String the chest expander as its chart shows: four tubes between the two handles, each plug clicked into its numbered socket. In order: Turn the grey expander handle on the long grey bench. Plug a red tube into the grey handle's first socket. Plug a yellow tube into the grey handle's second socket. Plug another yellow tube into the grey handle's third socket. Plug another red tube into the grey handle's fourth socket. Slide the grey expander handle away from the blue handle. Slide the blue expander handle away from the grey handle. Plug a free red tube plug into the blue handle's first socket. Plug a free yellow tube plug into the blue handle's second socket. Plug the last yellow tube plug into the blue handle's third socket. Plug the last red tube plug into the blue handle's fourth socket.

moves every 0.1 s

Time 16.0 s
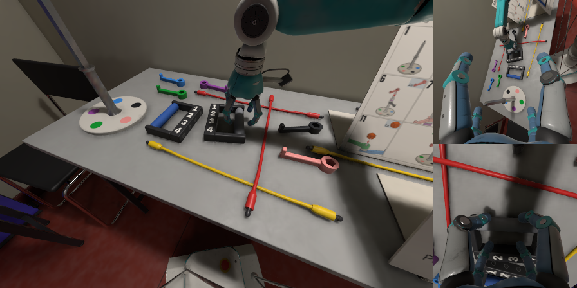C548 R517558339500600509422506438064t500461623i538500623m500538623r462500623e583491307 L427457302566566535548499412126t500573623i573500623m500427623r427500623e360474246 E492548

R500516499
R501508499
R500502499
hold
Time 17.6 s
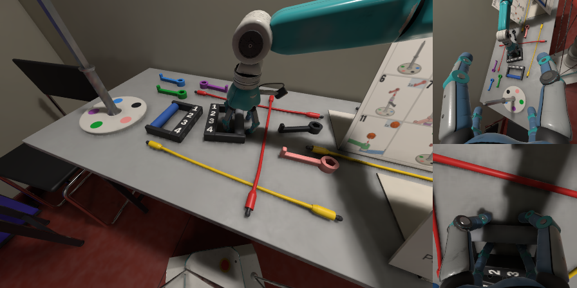C548 R517565338500600509422506438064t500461623i538500623m500538623r462500623e582494306 L427457302566566535548499412126t500573623i573500623m500427623r427500623e360474246 E492548

Rt500502500i498500501m500498500r502500500
R500498500t500511500i490500500m500489500r511500500
R500497500t500512500i488500500m500488500r512500500
Rt500512500i488500500m500488500r512500500
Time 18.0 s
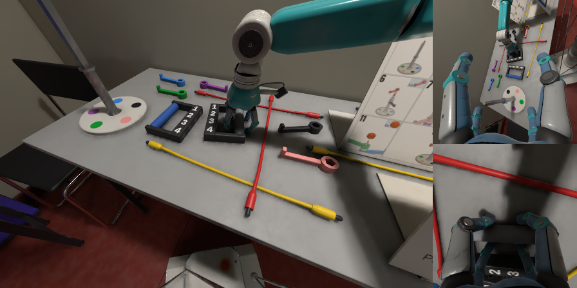C548 R517565339500600509422506438049t500469623i532500623m500531623r469500623e582494306 L427457302566566535548499412126t500573623i573500623m500427623r427500623e360474246 E492548

Rt500503499i495500499m500496499r504500499
R500498499t500509496i486500495m500487495r513500495
Rt500519491i474500487m500474487r526500487
Rt500525487i467500480m500467480r534500480
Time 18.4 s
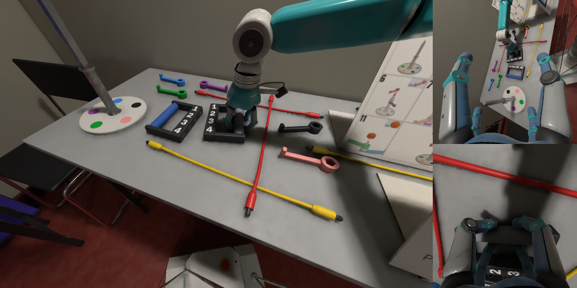C548 R517565339500600509422506438037t500475622i525500622m500525622r475500622e582494306 L427457302566566535548499412126t500573623i573500623m500427623r427500623e360474246 E492548

Rt500523488i469500481
Ri470500482m500470482
R500497499
hold
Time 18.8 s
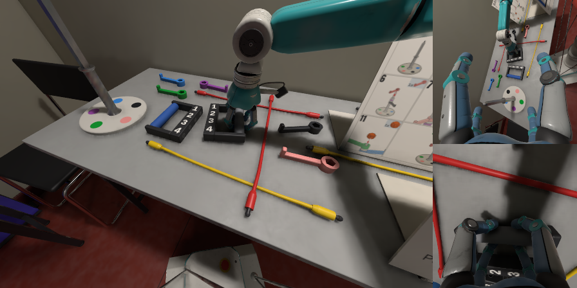C548 R517564339500600509422506438035t500476621i523500621m500524621r476500622e582494306 L427457302566566535548499412126t500573623i573500623m500427623r427500623e360474246 E492548

hold
hold
Re498495503
Re498487506
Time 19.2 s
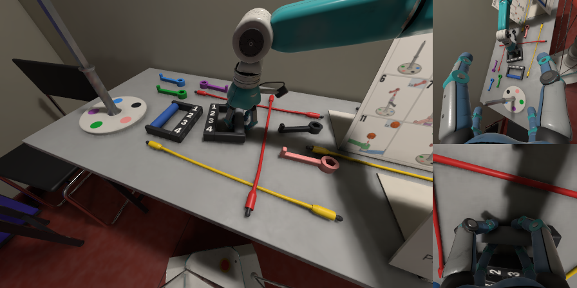C548 R517564338500600509422506438035t500476621i523500621m500524621r476500622e582493306 L427457302566566535548499412126t500573623i573500623m500427623r427500623e360474246 E492548

Re496480509
Re494476510
Re492475510
Re491476509
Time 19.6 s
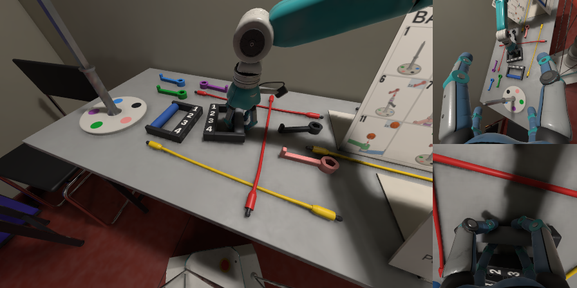C548 R517565338500600509422506438035t500476621i523500621m500524621r476500622e581485309 L427457302566566535548499412126t500573623i573500623m500427623r427500623e360474246 E492548

Re488470510
R500497500500501500500
Re496493502
hold
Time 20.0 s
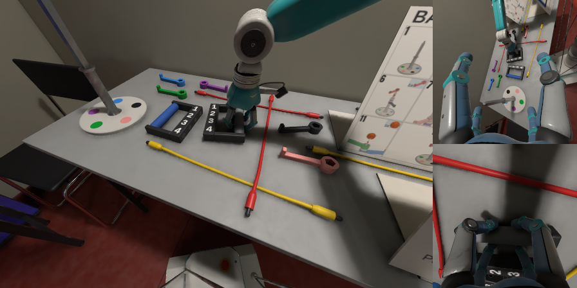C548 R517564339500600509422506438035t500476621i523500621m500524621r476500621e577477312 L427457302566566535548499412126t500573623i573500623m500427623r427500623e360474246 E492548

hold
hold
R501498500500495500500
R502498500500489500500
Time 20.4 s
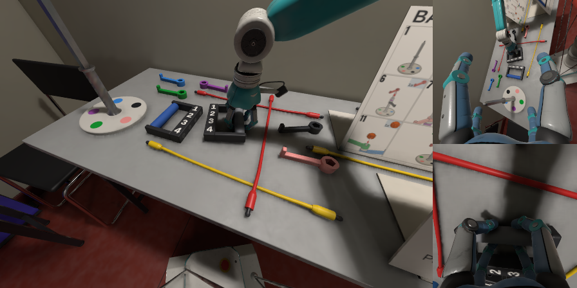C548 R517564339500600509423506436035t500476621i523500621m500524621r476500622e577476312 L427457302566566535548499412126t500573623i573500623m500427623r427500623e360474246 E492548

R502498500500482500500
R502498500500478500500
R502498500500475500500
R501498501500472500500
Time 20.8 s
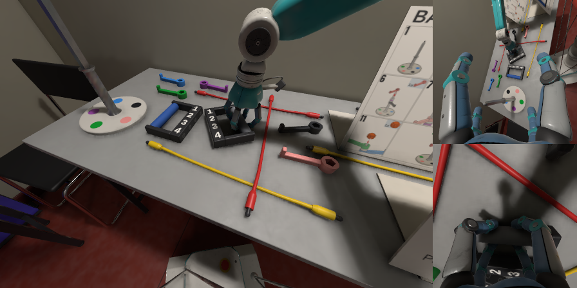C548 R518564339497600509451506413035t500476621i523500621m500524621r476500622e579476312 L427457302566566535548499412126t500573623i573500623m500427623r427500623e360474246 E492548

R499499502500471500500
R497499502500472500500i471499483m499470483r531499481
R496498502500472501500i471499483m499470483r531499481
R496498503500472501500i471499483m499470483r531499481e496498501
